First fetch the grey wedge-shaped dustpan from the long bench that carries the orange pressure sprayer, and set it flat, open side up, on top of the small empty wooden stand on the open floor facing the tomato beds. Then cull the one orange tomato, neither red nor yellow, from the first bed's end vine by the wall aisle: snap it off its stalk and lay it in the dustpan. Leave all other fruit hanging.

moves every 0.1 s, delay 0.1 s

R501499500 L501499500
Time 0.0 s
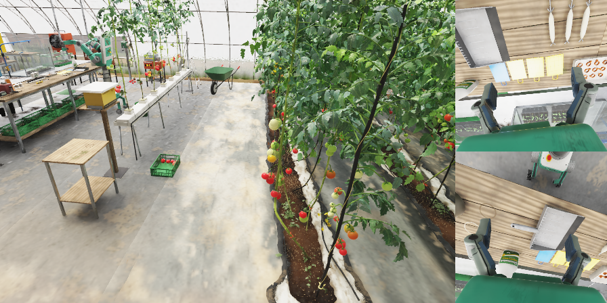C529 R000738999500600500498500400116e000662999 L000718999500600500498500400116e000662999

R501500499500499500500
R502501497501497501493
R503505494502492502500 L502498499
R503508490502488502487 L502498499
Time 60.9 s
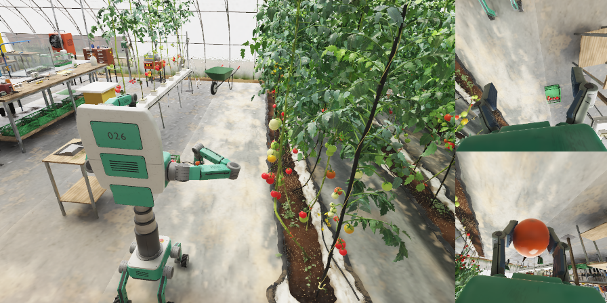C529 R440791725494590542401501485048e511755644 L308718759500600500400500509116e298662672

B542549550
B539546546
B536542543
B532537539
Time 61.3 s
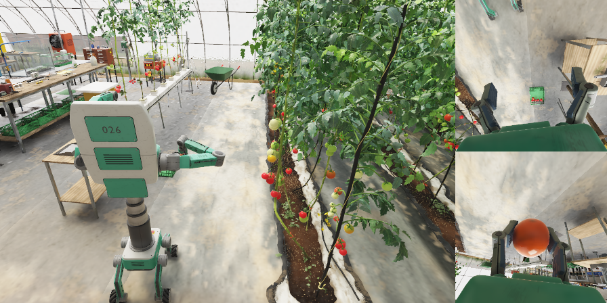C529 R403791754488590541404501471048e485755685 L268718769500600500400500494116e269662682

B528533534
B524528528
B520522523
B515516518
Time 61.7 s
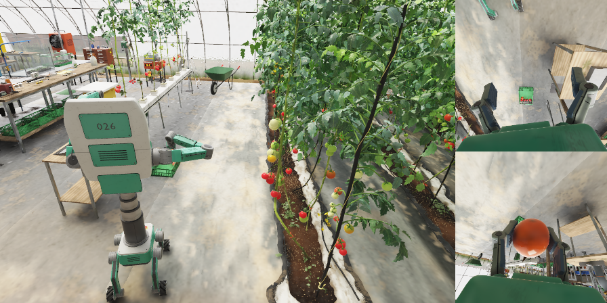C529 R376791770485590540407501462048e463755710 L240718772500600500401500485116e249662686

B510511512
B505506506
B504501504
B508500507
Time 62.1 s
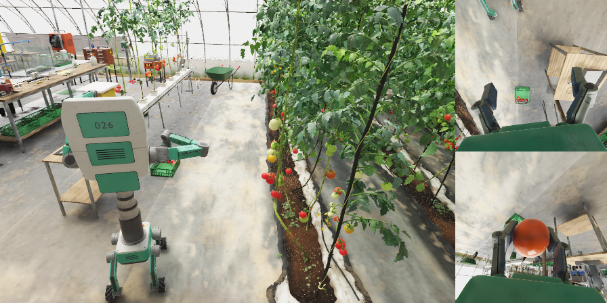C529 R368791774483590539409501459048e454755719 L231718772500600500402500482116e241662687

B516500514
B524501521
B532502528
B539503534
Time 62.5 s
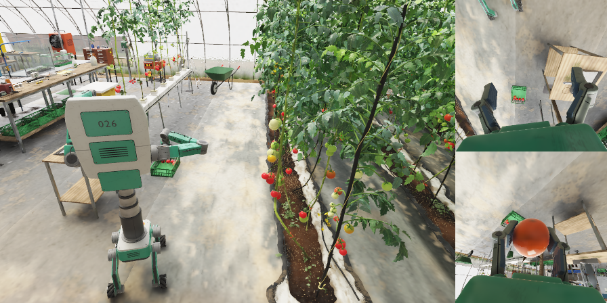C529 R361791784481590539411500455048e450755731 L225717775500600500403500477116e239662690

B546503541
B552503547
B557504551
B562504555
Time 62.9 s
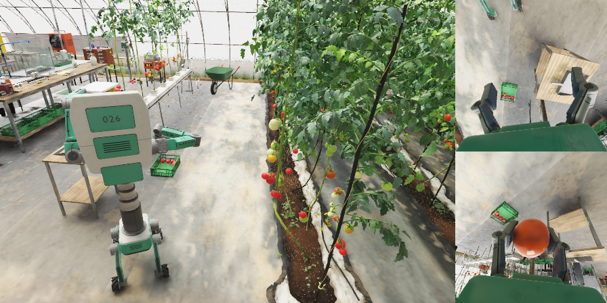C529 R336791807476590536417501444048e433755763 L202717781500600500406500465116e228662698

B566505559
B569505562
B571506564
B573506566
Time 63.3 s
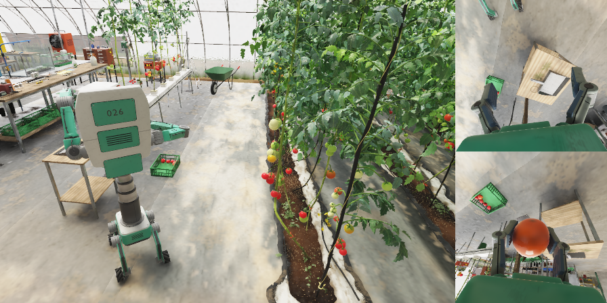C529 R299791835470590531428500431048e402755807 L172717786500600500414500449116e211662707

B574507567
B574507567
B572506565
B570506563
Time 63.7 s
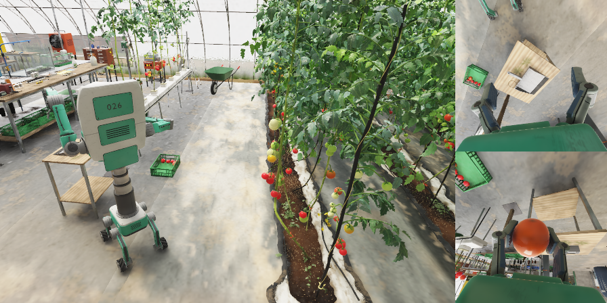C529 R252791857465590525443500418048e359755850 L136718784500600500425500433116e191662714

B567505561
B564505558
B559504554
B555504549
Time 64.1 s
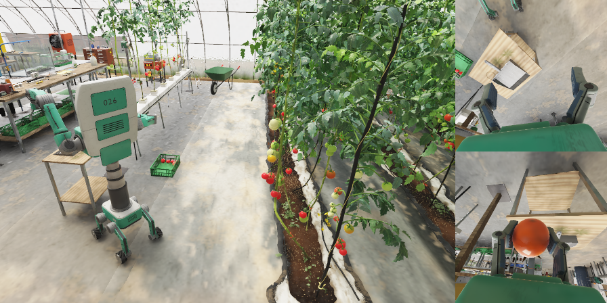C529 R206791868461590518458501409048e312755881 L105718776500600500438500421116e171662717

B549503544
B543503538
B536502532
B528501526
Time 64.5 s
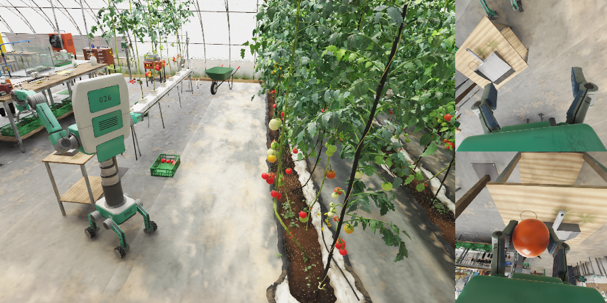C529 R173791871459590513470501405048e274755898 L085718767500600500449500414116e157662718

B520501519
B513501512
hold
hold
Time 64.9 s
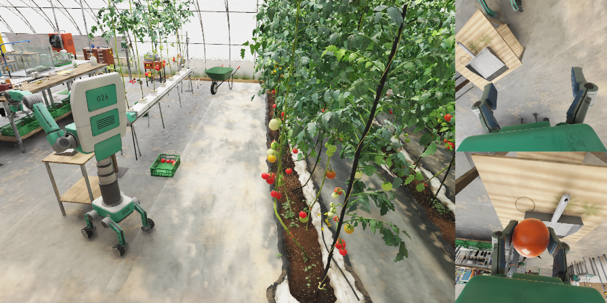C529 R160791871459590511475501403048e257755904 L077718763500600500453500412116e150662717

hold
hold
hold
hold
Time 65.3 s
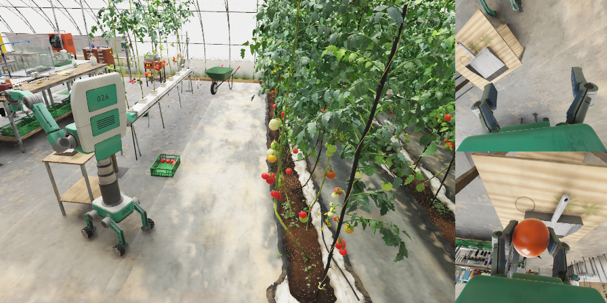C529 R161791871459590511475501403048e257755904 L078717763500600500453500412116e150662717

hold
hold
hold
R495500497500500499500
R488502495
